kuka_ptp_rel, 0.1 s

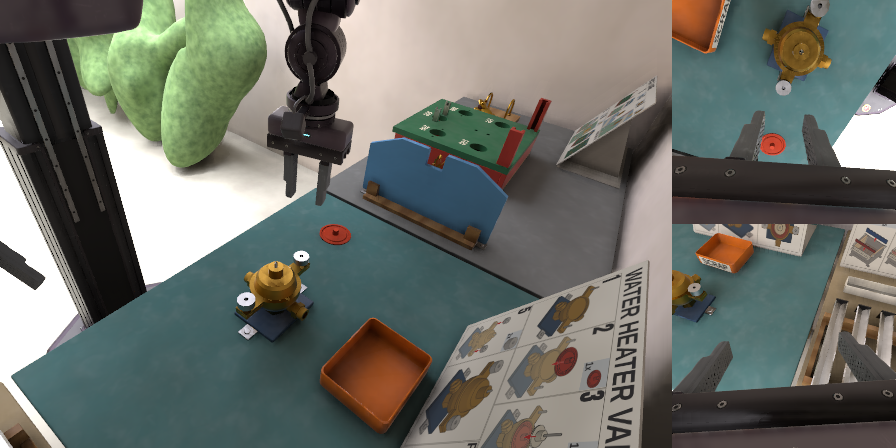R joints -35 104 -34 133 33 -18 -117, 385 -270 194, 74 30 -61, 42 -91 5, 110. L joints 89 30 -99 92 -80 -1 -99, 492 118 220, 0 0 -100, -95 -33 0, 39. Torso joints 827. Base. Camera 799 -279 548, -42 68 -61, 80 59 11

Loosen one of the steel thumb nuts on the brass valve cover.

R: PTP_REL {A1 0.69, A2 2.30, A3 -0.76, A4 1.04, A5 0.89, A6 -0.23, A7 1.28}
L: PTP_REL {A1 -0.49, A2 -0.01, A3 0.12, A4 -0.28, A5 0.11, A6 -0.38, A7 -0.26}
SET_torso({t1 -7.2})
